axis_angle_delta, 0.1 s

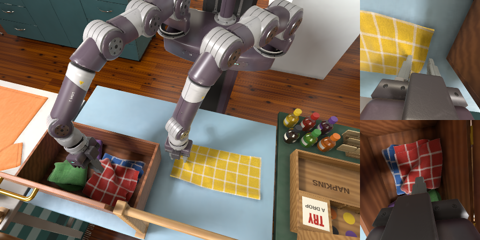R 618 -303 909, 17 33 -93, 99 -4 17, 0. L 462 -50 832, 1 3 -100, 0 -100 -3, 42. Base. Camera 810 39 1657, -53 -14 -84, -27 96 1

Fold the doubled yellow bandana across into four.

right position: 0.0 0.1 0.1
left position: 0.1 0.1 0.0
base: 0.0 0.0 0.0
